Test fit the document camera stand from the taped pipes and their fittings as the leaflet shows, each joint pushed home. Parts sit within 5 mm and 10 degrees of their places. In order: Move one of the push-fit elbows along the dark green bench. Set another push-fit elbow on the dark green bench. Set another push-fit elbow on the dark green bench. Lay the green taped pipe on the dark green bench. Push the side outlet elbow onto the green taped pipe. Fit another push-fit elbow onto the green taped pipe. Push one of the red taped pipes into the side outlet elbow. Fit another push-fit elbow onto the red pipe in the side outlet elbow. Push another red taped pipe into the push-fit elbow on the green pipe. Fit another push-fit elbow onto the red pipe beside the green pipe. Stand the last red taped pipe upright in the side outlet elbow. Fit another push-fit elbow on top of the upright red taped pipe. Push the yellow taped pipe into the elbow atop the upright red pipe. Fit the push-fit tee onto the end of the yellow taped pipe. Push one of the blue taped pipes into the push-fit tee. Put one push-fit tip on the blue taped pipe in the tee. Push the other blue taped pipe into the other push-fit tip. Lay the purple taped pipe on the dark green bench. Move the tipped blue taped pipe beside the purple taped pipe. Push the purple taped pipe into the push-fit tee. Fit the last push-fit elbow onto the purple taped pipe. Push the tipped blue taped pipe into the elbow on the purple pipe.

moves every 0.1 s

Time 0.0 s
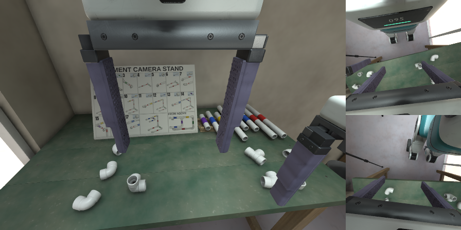C531 R560556280500600500400500501128e615484229 L499532286500600500400500500128e427478270 E500531

hold
R500498500 L500498500
R500492500e500492500 L500492500e500492500
R500485500e500484500 L500485500e500484500
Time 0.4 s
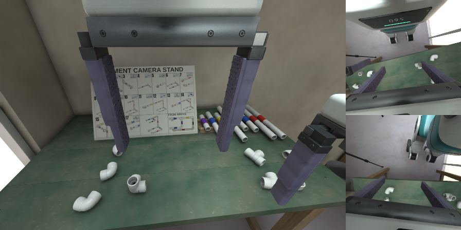C531 R560555280500600500400500501128e615484229 L499531286500600500400500500128e427478270 E500531

R500480500e500480500 L500480500e500480500
R500475500e499479499 L500475500e501479499
R500475500e499479499 L500475500e501479499
R500479500e500480500 L500479500e500480500
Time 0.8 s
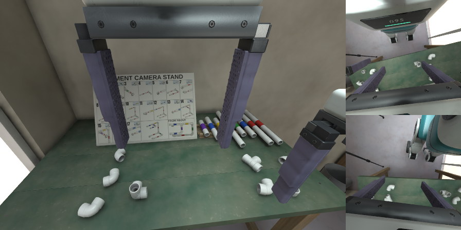C531 R560554280500600500400500501128e614485228 L499530286500600500400500500128e427479270 E500531

R500481500e500480500 L500481500e500481501
R500481500e500480500 L500482500e500481501
R500481500e500480500 L500481500e500480500
R500480500e500480500 L500480500e500480500
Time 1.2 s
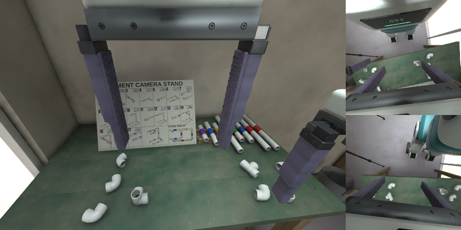C531 R560554281500600500400500501128e614485228 L499530286500600500400500500128e428479270 E500531

R500481500e500480500 L500481500e500480500
R500481500e500480500 L500481500e500480500
R500483500e501481501 L500483500e499480500
R500489500e501484502 L500488500e498483501
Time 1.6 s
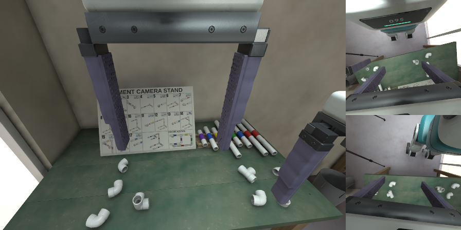C531 R560555281500600500400500501128e615485229 L499531286500600500400500501128e427479270 E500531

R500496500
hold
hold
hold
hold
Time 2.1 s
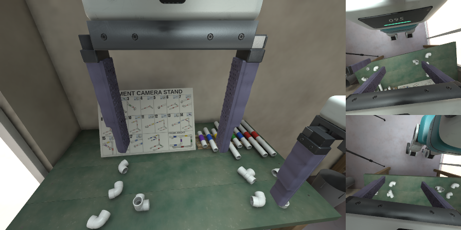C531 R560556280500600500400500501128e615484229 L499532286500600500400500500128e427478270 E500531

hold
R500500501
R502500504501501501500
R503501507503503501500
R505502511505504501500
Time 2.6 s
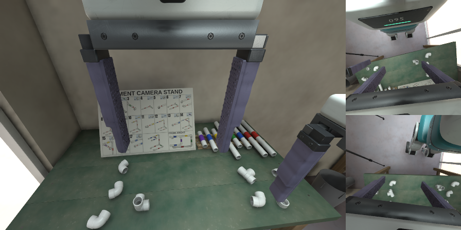C531 R561556282499600502400499503128e615485228 L499532286500600500400500500128e427478270 E500531

R506502514506505502500e505504494
R508502518507506503500e506505492
R510503521509508503500e507507491
R512503524510509504500e508509491
